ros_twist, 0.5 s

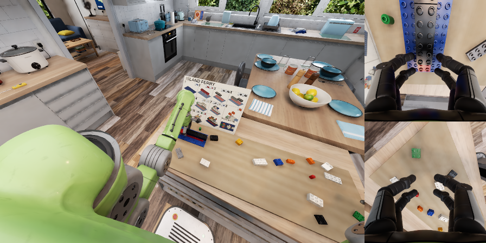R 487 -543 151, 0 0 -100, -87 49 0, 36, tips 18 -26 146, 18 26 147, -18 26 147, -18 -26 147. L 528 241 55, 0 0 -100, -100 -7 0, 43, tips 18 30 147, 18 -30 146, -18 -29 147, -18 29 147. Base. Camera 103 35 670, 59 31 -75, 46 -89 0

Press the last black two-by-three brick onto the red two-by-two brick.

right_twist: {linear: {x: 0.000, y: 0.000, z: 0.000}, angular: {x: 0.00, y: 0.00, z: 0.00}}
right_gripper: {position: 0.036}
right_thumb: {thumb_x: 0.000, thumb_y: 0.000, thumb_z: 0.000}
right_index: {index_x: 0.000, index_y: 0.000, index_z: 0.000}
right_middle: {middle_x: 0.000, middle_y: 0.000, middle_z: 0.000}
right_ring: {ring_x: 0.000, ring_y: 0.000, ring_z: 0.000}
left_twist: {linear: {x: 0.011, y: -0.033, z: 0.062}, angular: {x: 0.00, y: 0.00, z: 0.06}}
left_gripper: {position: 0.043}
left_thumb: {thumb_x: 0.000, thumb_y: 0.000, thumb_z: 0.000}
left_index: {index_x: 0.000, index_y: 0.000, index_z: 0.000}
left_middle: {middle_x: 0.000, middle_y: 0.000, middle_z: 0.000}
left_ring: {ring_x: 0.000, ring_y: 0.002, ring_z: 0.000}
cmd_vel: {linear: {x: 0.000, y: 0.000}, angular: {z: 0.000}}
